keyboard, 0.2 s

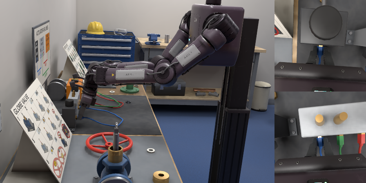R -257 572 1653, -31 95 -3, -9 0 100, 17. L -244 571 1508, -31 95 -2, -8 -1 100, 17. Base. Camera 627, 2 28 96, 100 -5 0

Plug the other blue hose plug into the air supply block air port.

R> r1 z15 L> r1 z15 B -1 0 0.0
